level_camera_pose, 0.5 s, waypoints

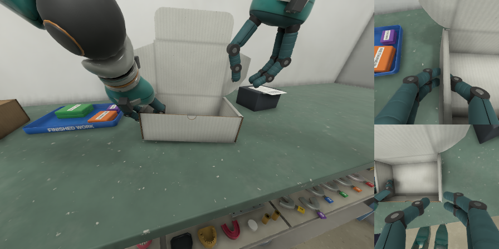R 127 43 280, -17 97 17, 98 17 2, 26, tips 0 -22 146, 12 21 146, -12 21 147. L -117 153 317, -5 78 63, 100 5 1, 4, tips 0 23 145, 12 1 146, -12 1 146. Base. Head 0 30. Camera 1061, 0 50 87, 100 0 0
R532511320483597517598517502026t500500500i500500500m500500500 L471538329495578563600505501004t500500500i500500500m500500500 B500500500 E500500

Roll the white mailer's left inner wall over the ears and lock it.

L471538329495578563600505501000t500486496i500509496m500510496 B505550458
